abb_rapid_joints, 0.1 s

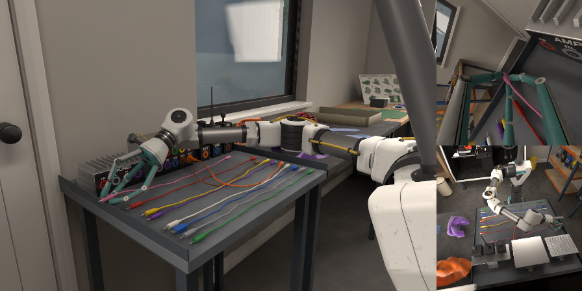R joints 114 21 -93 65 -39 53 -64, 755 184 29, 0 84 -55, 0 -55 -84, 8, tips 0 -21 199, 4 2 199, -5 2 199. Torso joints 101. Base. Camera 88 522 357, 64 -72 -26, -75 -66 0
MoveAbsJ [113.7,21.4,-93.4,65.4,-38.8,53.2,-64.1], vmax, fine, tool0;
g_MoveTo 8.1;
Set_thumb [0.0,-21.4,199.2];
Set_index [4.2,1.6,199.3];
Set_middle [-5.0,2.1,198.9];
Set_torso [100.5];
Set_base [0.0,0.0,0.0];

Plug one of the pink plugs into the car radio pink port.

MoveAbsJ [112.1,22.2,-92.0,66.2,-38.2,52.3,-65.5], vmax, fine, tool0;
g_MoveTo 0.0;
Set_thumb [0.0,-13.7,197.1];
Set_index [-5.0,-2.8,195.4];
Set_middle [3.1,-2.1,195.8];
Set_base [0.0,-0.1,0.0];
